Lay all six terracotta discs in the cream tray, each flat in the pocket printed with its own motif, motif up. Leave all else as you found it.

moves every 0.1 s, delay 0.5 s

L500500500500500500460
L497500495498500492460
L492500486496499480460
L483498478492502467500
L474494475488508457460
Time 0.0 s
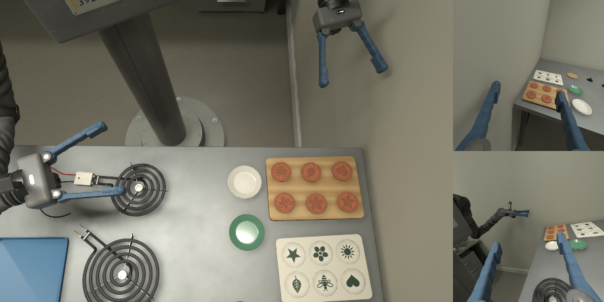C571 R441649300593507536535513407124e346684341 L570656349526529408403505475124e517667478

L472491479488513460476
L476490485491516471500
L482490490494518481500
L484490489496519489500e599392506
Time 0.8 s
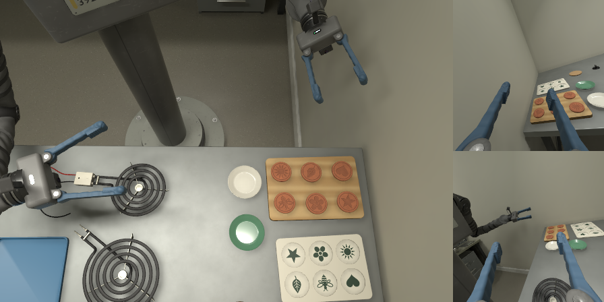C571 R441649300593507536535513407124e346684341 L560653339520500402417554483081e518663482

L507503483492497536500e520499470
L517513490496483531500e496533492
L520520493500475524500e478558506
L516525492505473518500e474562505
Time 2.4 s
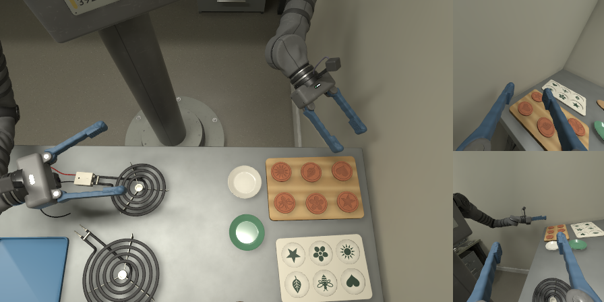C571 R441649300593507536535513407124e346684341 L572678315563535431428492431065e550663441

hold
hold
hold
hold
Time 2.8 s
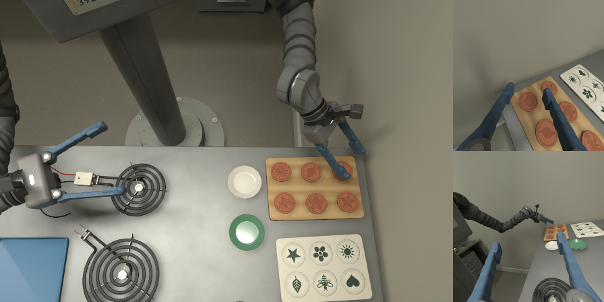C571 R441649300593507536535513407124e346684341 L576689307561565455443498418065e544672418

hold
L500500500
hold
hold
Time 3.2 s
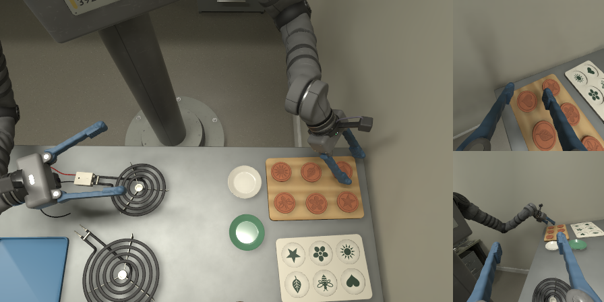C571 R441649300593507536535513407124e346684341 L577692306559572462446500416065e541673410

L500508498
L500515497
L500519497
L499518499
L499514500
L500509500
L500505500
hold
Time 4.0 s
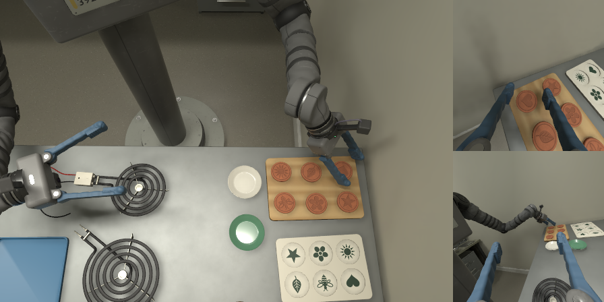C571 R441649300593507536535513407124e346684341 L577695305559572462446500416065e541673410

hold
hold
L500502500
L500503500
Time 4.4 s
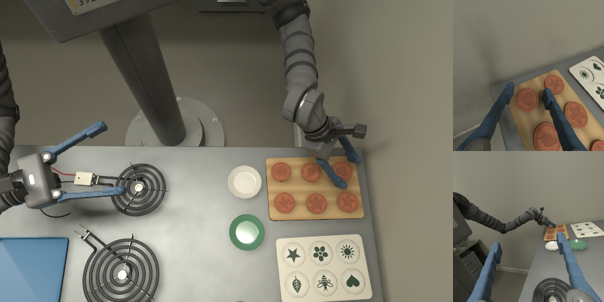C571 R441649300593507536535513407124e346684341 L576699305559571462446500416065e541673411

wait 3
L500503500500500500490
L500503500500500500490
L500503500500500500490
L500503500501500501490
L500503500501500501493
hold
L500503500500500500493
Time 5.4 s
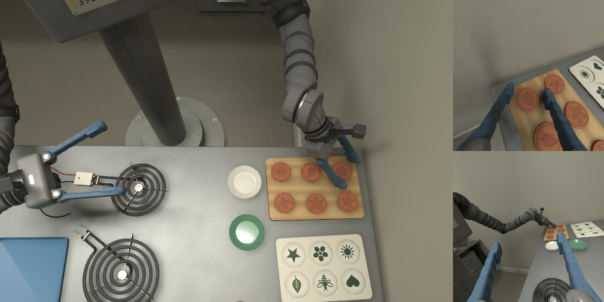C571 R441649300593507536535513407124e346684341 L576700305559571462446500416065e541673411

L500503500
hold
hold
L500498499
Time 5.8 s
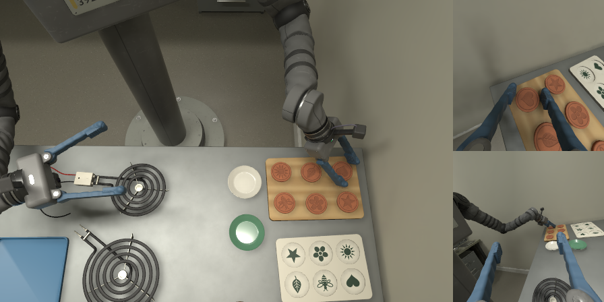C571 R441649300593507536535513407124e346684341 L577700305559572462446500416055e541673411

L500489498
L500481487500501500500
L500477469500503500500
L499482447500504500500
L499489431500506500500
L498495421500507500500
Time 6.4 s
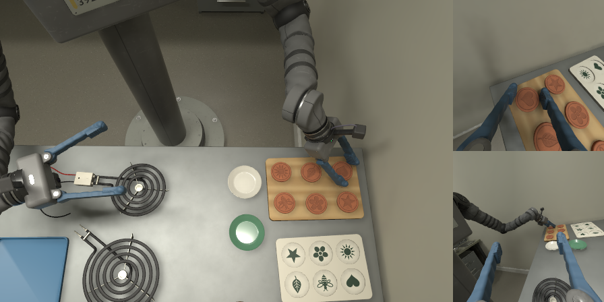C571 R441649300593507536535513407124e346684341 L576700305559572462446500416052e541673411

L498497417499508500500
L497498416499508500500
L498498416499509500500
L498500420499508500500
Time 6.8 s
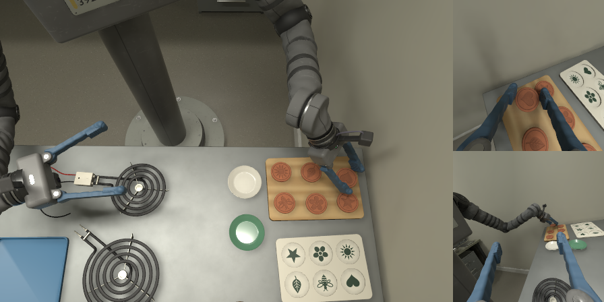C571 R441649300593507536535513407124e346684341 L576693293557572461443500418052e541670396

L499501426499508500500
L498504440498506500500
L499508457498505499500
L499511475
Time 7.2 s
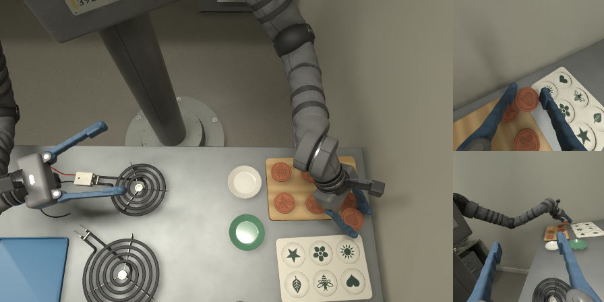C571 R441649300593507536535513407124e346684341 L576692265554572457437501423052e537659373

L500512488
L500510496
hold
hold
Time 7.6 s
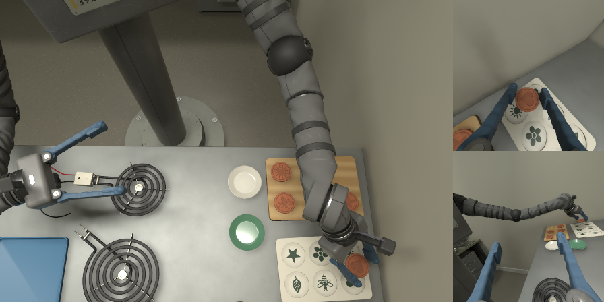C571 R441649300593507536535513407124e346684341 L575693241550572452431500428052e529644353

hold
hold
hold
hold
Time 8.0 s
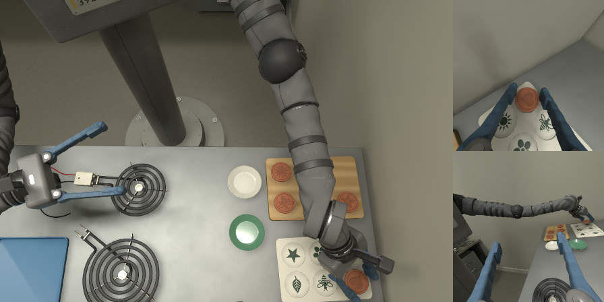C571 R441649300593507536535513407124e346684341 L575697236550571450429500429052e526641350

hold
L500503500
L500507500
L500508499
L500508500
L500506499
L500505500
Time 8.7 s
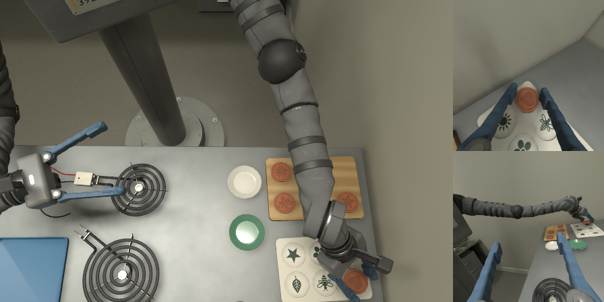C571 R441649300593507536535513407124e346684341 L575697237550571450429500429052e526641350

hold
hold
hold
hold
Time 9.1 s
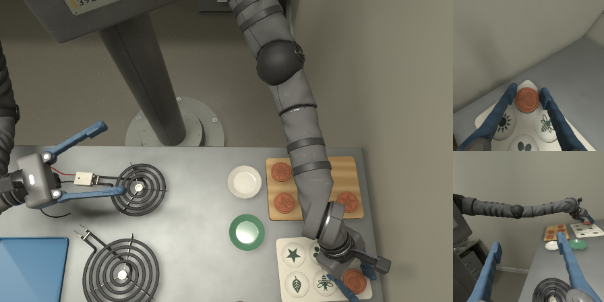C571 R441649300593507536535513407124e346684341 L575700236550571450429500429052e525641349

hold
L500500500500500500513
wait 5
L500495501
L499486502
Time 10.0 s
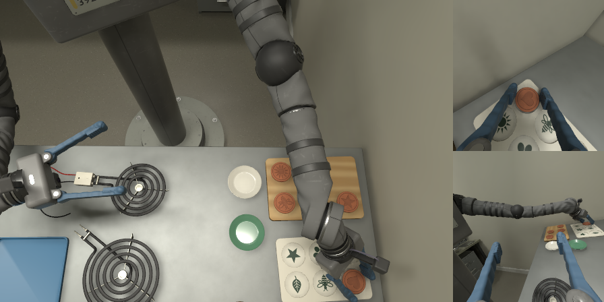C571 R441649300593507536535513407124e346684341 L575701236550571450429500429055e524641349

L496480510
L491478523
L486481538501499500500
L481485554
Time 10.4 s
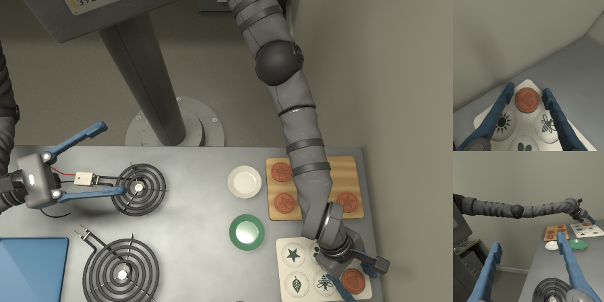C571 R441649300593507536535513407124e346684341 L575700236550571450429500429065e525641349

L476489564501499501500e515547557
L474494571
L474498571501498501500
L476501566501498500500
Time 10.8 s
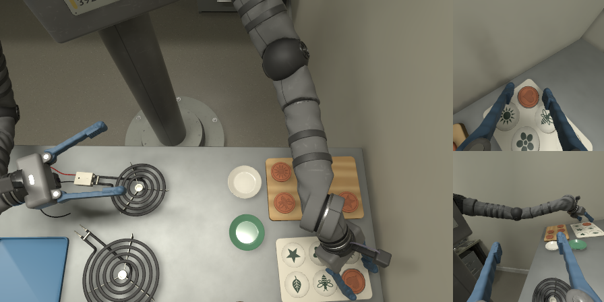C571 R441649300593507536535513407124e346684341 L573694243550571450429500429065e531649358

L480504556
L485507541
L490510527
L494511514
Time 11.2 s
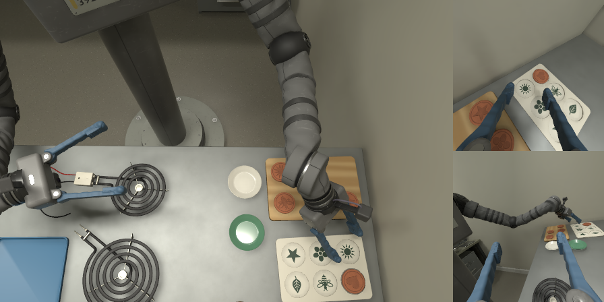C571 R441649300593507536535513407124e346684341 L564691265549572451430499429065e536664378

L498509506501499500500
hold
L500503500
hold
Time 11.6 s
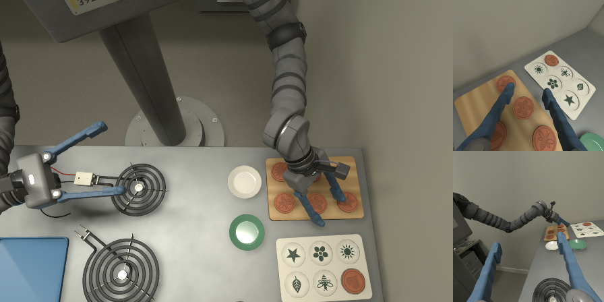C571 R441649300593507536535513407124e346684341 L558692281550572451431500428065e536671392

hold
hold
L498505500
L498510500
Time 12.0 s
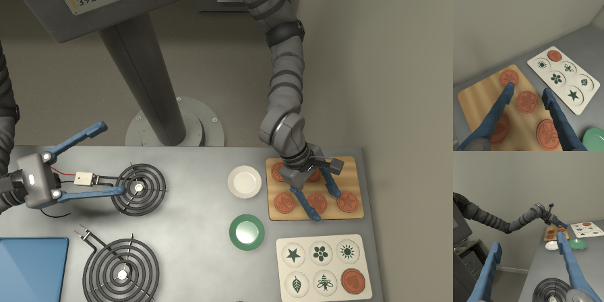C571 R441649300593507536535513407124e346684341 L558694283550572452431500427065e535672393

L498513500
L499512500
L500509500
L500506500
L500503500
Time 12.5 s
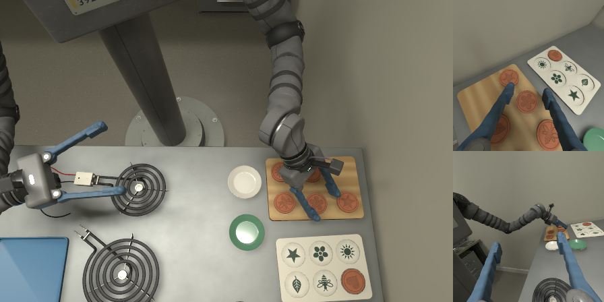C571 R441649300593507536535513407124e346684341 L557695283550572453431500427065e535673393

hold
hold
L500501500500500500483
hold
